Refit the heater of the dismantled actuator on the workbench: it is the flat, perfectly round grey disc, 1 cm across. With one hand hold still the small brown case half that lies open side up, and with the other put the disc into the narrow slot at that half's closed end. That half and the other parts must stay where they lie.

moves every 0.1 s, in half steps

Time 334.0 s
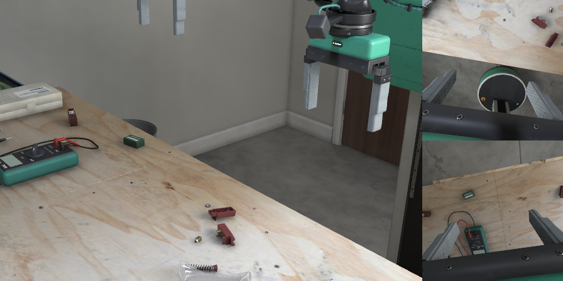C523 R475567549500600500565500424110e490526641 L549579460500600500435500576110e643536456

R503498501500500500460 L503498501500500500460
R505504496500504500460 L501500502500500500460
R508512486500510500460 L499500503499500503460
R513524474499516503460 L495504504500500504460
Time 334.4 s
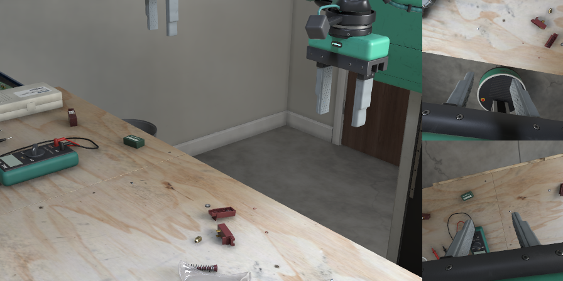C523 R476569547500600500561500421049e490526640 L549580460499600499435500576047e643537456

R519538459499522503465 L494506507498500507460
R524552446499528503500 L490510508498500507473
R528562434499530503500 L488512507499500509500
R532570426499528503500 L484514508499498509500
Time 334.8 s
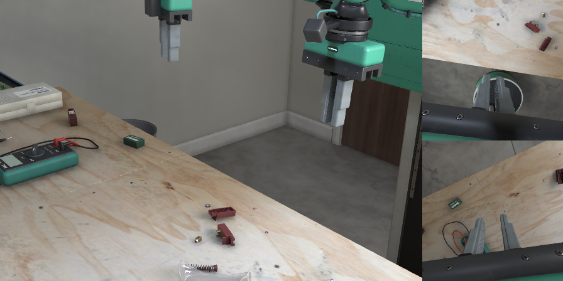C523 R480579537498600500547501412025e490529630 L547582461494600499435497576009e643538455

R534572425499528503500 L486514509498498507500
R532574426499528503500e514524424 L485512510497500508500
R531574429499528503500 L485512510497500510500
R531574430497530503500 L486512509499500509500
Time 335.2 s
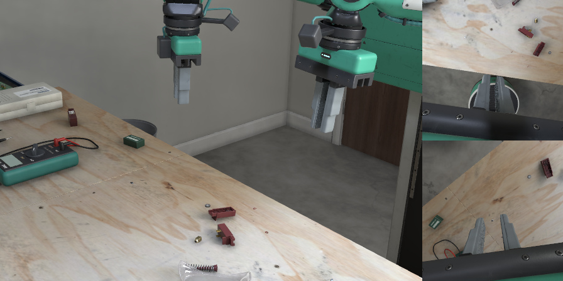C523 R487595520497600501527502404025e492534614 L543585463488599497435495576009e643540455

R531578430497530503500 L486514509499500509500
R530578433499528503500 L485514510498500507500
R529580436499528503500 L485514510498500507500
R526578443497528503500 L485512510498498507500
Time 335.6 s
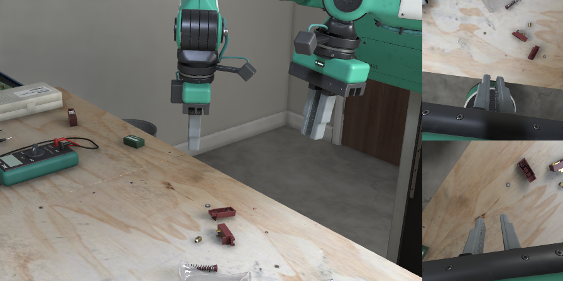C523 R494614504495600501503501400025e497543598 L539589464482598496435491576009e642542455

R523574453497528503500 L486510509497498510500
R517564466497526503500 L489508511499500509500
R512554476499522503500 L492506507498500507500
R508542486498514501500 L493504505498500505500
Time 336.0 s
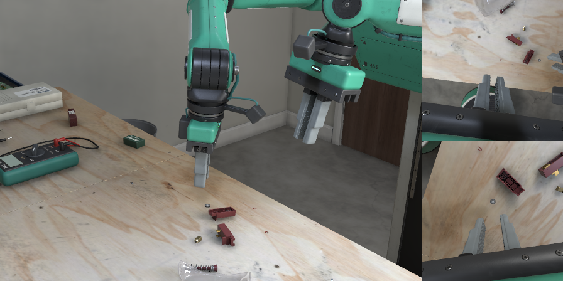C523 R497628496493600502485501401025e502551588 L537591465477597495436489576009e642543455

R504530494498508501500 L496502506500500504500
R503516501 L498500505
hold
R500498504 L501498504498500501500
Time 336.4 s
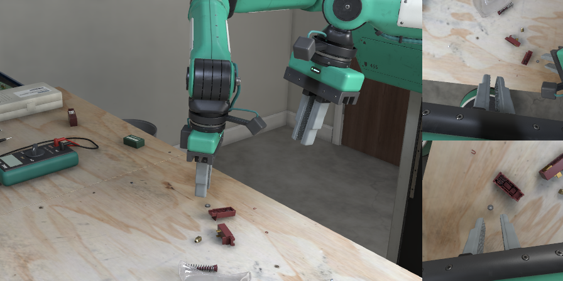C523 R498631496493600501483500401025e503554586 L536592466475597495436488576009e642544454

hold
hold
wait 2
R501496504 L500496504
L500494506
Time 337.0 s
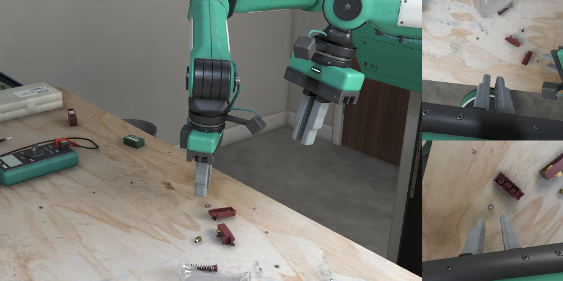C523 R497631496493600501483500401025e503554587 L536592466475597494436488576009e643544454

R500496504
hold
hold
R503508503
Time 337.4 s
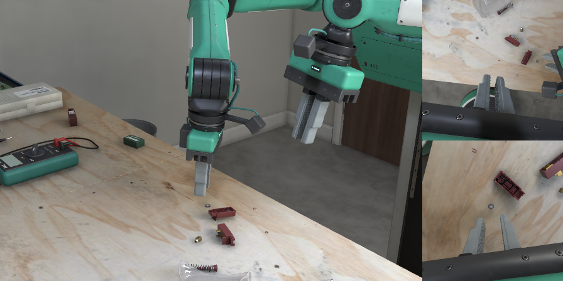C523 R497631496493600501483500401025e503554587 L536591466475597494436488576009e643544454

R505520502
R505526502
R503526503
R502522506e505512492
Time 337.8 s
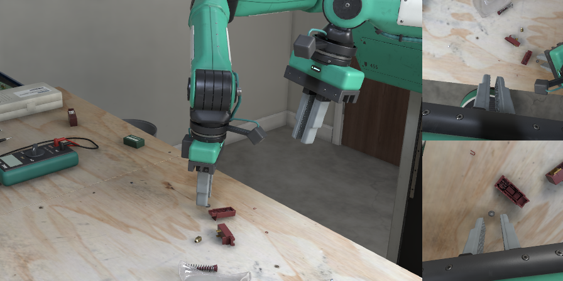C523 R498637496493600501483500401025e503556586 L536591466475597494436488576009e643544454

R501516504
R501508502
R501506504
hold
hold
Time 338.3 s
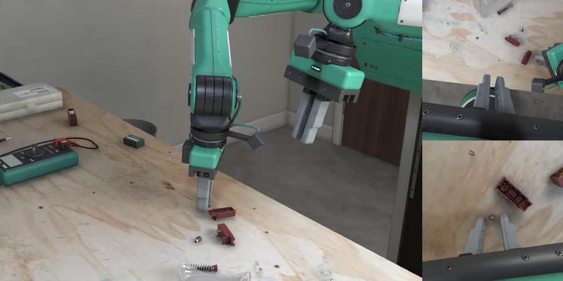C523 R498639496493600501483500401024e504557586 L537591466475597494436488576009e643544454

hold
R501500504500500500497
hold
R501498504500500500497
hold
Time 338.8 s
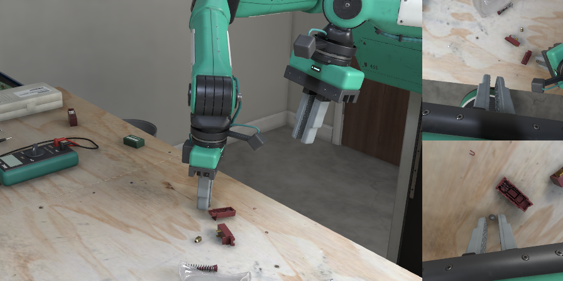C523 R498639496493600501483500401018e504557586 L536591466475597494436488576009e642544454

R501498502500500500497 L501498502
hold
R501498502500500500497
hold
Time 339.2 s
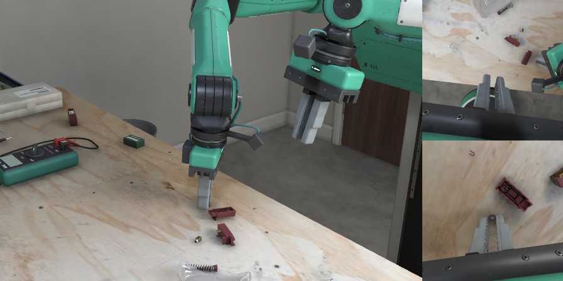C523 R498639496493600501483500401013e504557585 L536591466475597494436488576009e643544454

R500498504500500500497
hold
hold
R501494502497502499500 L498500505500500504500
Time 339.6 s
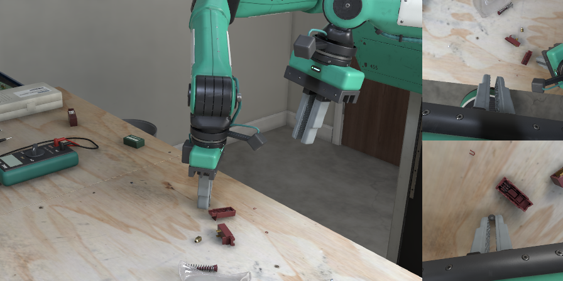C523 R498639496493600502483500401010e504557586 L536591466475597494436488576009e643544454

R501488502497504497500 L494502507499500509500
R501480502491510486500 L488506509497498514500
R503474501484516476500 L483510511496498517500
R504474499479522467500 L475514514494500519500
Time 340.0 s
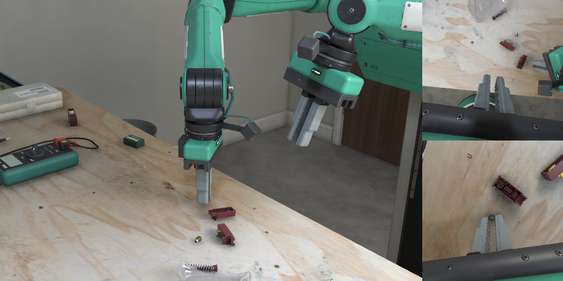C523 R498636496500600497478497402010e501557590 L535592467468594493436484575009e644546454

R507472495476526464500 L470518516495500521500e499512498
R508474493475528462500 L466524517495498521500e489516500
R510476488474526461500 L462528519497498520500
R511480485474526461500 L455532523497500520500
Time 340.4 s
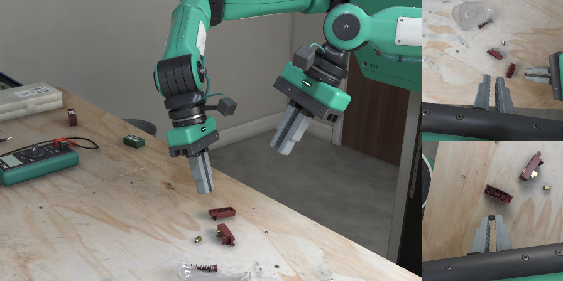C523 R500630493526593475456489411010e495563599 L527598470453588489439476576009e643549453

R512484481474528461500 L449536524495500521500
R514486480474528461500 L446542527495498521500
R516488479474526461500 L446546527495498521500
R516492479474526461500 L450546525495498521500
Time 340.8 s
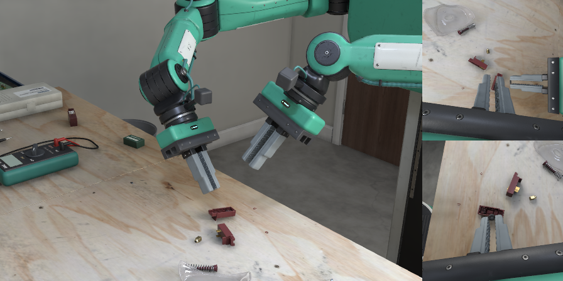C523 R503627489544576452436490424010e492573607 L515607475440579486442470576009e637556455

R514494480474528461500 L455544523494498519500
R511496485475526462500 L465538522496498519500
R511496489476524466500 L475530518496500519500
R508498493481520473500 L486522514497500516500
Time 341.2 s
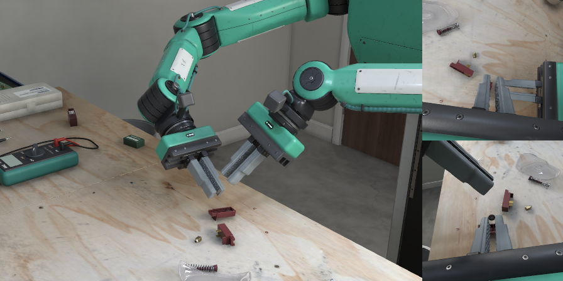C523 R505627485551553432421497439010e492586615 L507616479430570484446464576009e632565456

R508498493487514482500 L495514508498500511500
R503498497492508490500 L500508504
R503498501
hold
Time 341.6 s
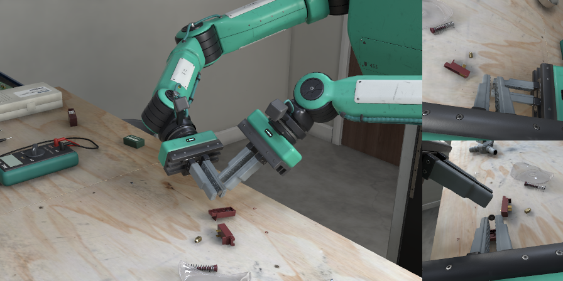C523 R505627484550544425417501445010e493591617 L506618480427566483448462577009e632568456

hold
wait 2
L502498499
R504498499 L504498499
hold
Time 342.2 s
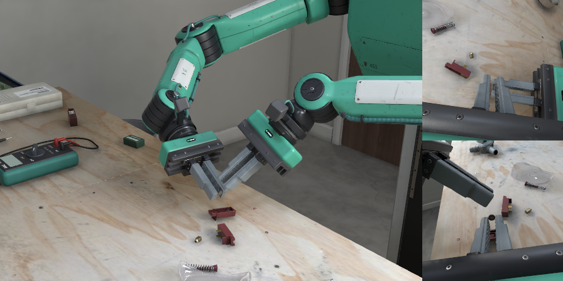C523 R506627484550544425417501445010e493591617 L506618480427566483448463577009e633568456

hold
L501498502
hold
L499500503
L496506506
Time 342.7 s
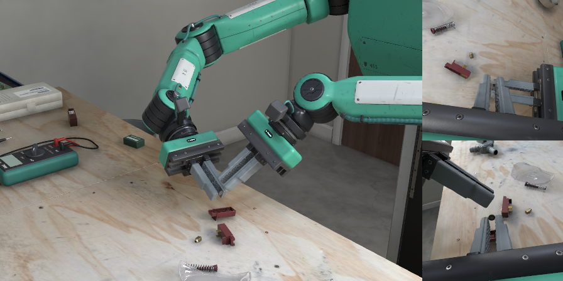C523 R506627484550544425417501445010e493591617 L506618480427566483448462577009e633568456

L492510507
L490512508
L493510509
L497510508
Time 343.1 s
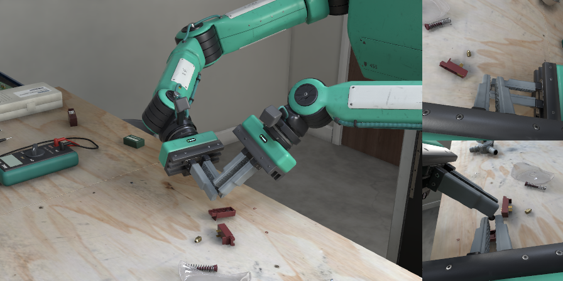C523 R506627484550544425417501445010e493591617 L504621482427566483448462577009e630570457

L500506504
L501504502
L501502502
hold
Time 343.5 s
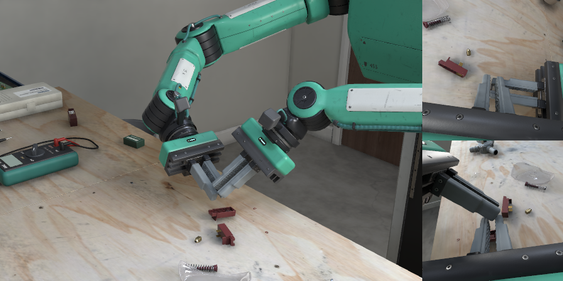C523 R506627484550544425417501445010e493591617 L504622482427566483448462577009e630571457

hold
hold
L501498502498500501497
hold
hold
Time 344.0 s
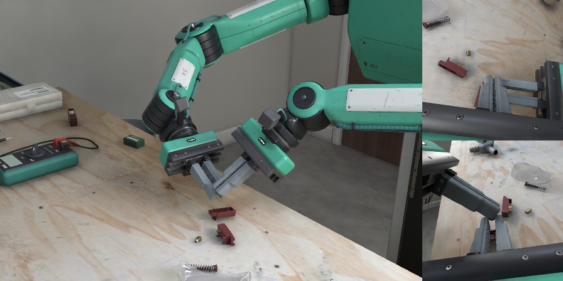C523 R506627484550544425417501445010e493591617 L503623482427566482448463577002e630571457

L503498503500500500497
hold
hold
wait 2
R501496502500500500540
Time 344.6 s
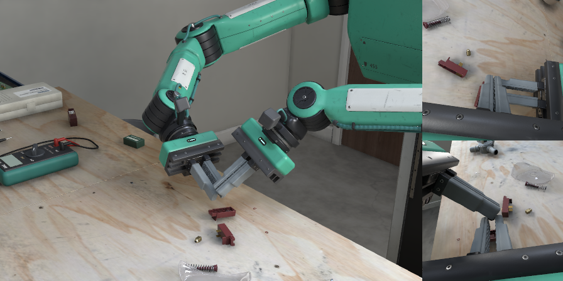C523 R506627484550544425417501445010e493591617 L503623482427566482448463577001e630571457

R503496501500500500540
R503496501500500500540
R503498501500500500529
hold
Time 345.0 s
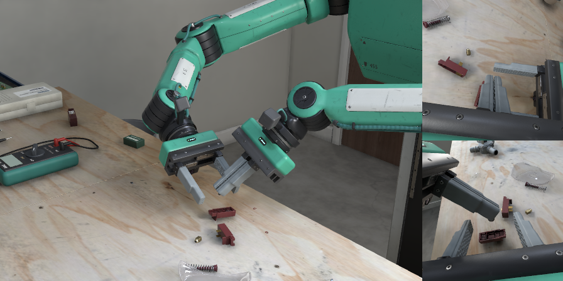C523 R506626483550544425417501445064e493591617 L504623482427566483448463577001e630571457

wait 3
R500498504 L503496501499502498500
R497498510501500502500 L507494502498502494500
R496496517500502506500 L513494506495504487500
R497492525501504513500 L518498513491506478500
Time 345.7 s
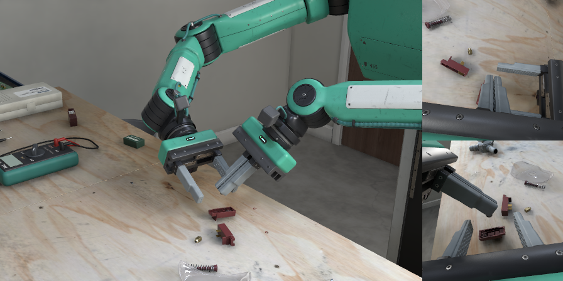C523 R505626485549545425416500445064e492590619 L505622482430569483448467578001e629569457

R497498527499504515500 L518502514489508470500e469454509
R500508522499504515500e489480517 L518510513488508468500
R504518511501504515500e494482507 L514516510488508468500
R504518500501504515500 L512520508487508466500
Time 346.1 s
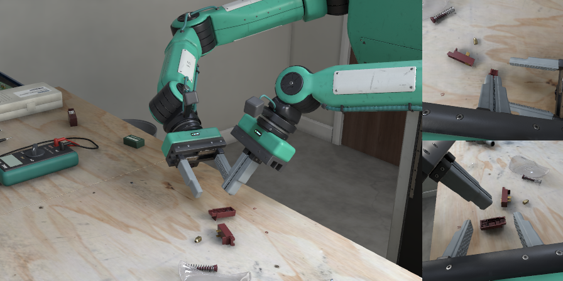C523 R505628489541550424415490448064e489586623 L508624485445581480447485584001e622561460

R507514495501504513500 L507518506489506472500
R505508496499502509500 L504512505492504479500
L503506503495504487500
hold
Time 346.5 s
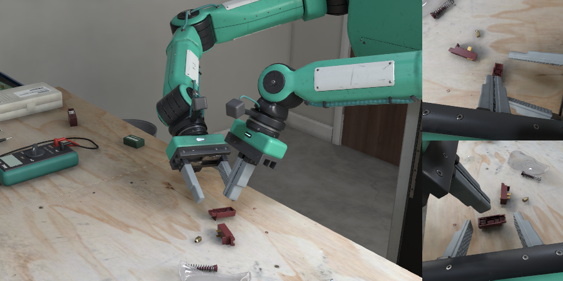C523 R505631488537552423415485449064e489584623 L509628485458588476449499586001e616558463

hold
hold
R505504496 L499504503
R508510493501502502500 L497512503499500503500
